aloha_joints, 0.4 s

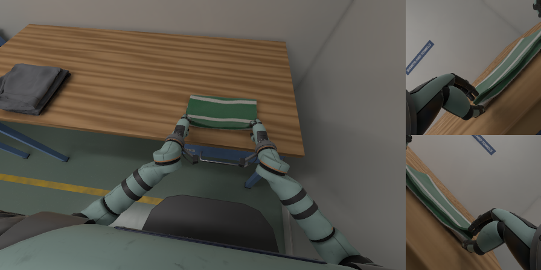R joints 4 23 -34 114 -20 -50 67, 462 -126 836, 57 7 -82, 81 10 58, 21, tips 13 23 104, 18 56 105, 4 56 105. L joints 3 21 -37 115 -25 -57 74, 449 125 836, 58 -2 -81, -81 3 -58, 21, tips 13 -23 105, 18 -56 105, 3 -56 105. Torso joints 273. Base. Head 8 55. Camera 110 10 1384, 49 8 -87, 14 -99 -1
[0.056, 0.371, -0.638, 2.012, -0.435, -0.991, 1.286, 0.26, 0.013, -0.023, 0.105, 0.018, -0.056, 0.105, 0.003, -0.056, 0.105, 0.077, 0.393, -0.592, 1.986, -0.349, -0.872, 1.170, 0.25, 0.013, 0.023, 0.104, 0.018, 0.056, 0.105, 0.004, 0.056, 0.105, 0.273, 0.000, 0.000, 0.000, 0.140, 0.962]

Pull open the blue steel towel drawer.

[0.018, 0.379, -0.636, 2.106, -0.334, -1.076, 1.222, 0.32, 0.013, -0.021, 0.105, 0.018, -0.059, 0.105, 0.003, -0.058, 0.105, 0.021, 0.409, -0.599, 2.101, -0.259, -0.973, 1.119, 0.33, 0.012, 0.019, 0.104, 0.018, 0.058, 0.105, 0.004, 0.059, 0.105, 0.273, 0.000, 0.000, 0.000, 0.141, 0.961]
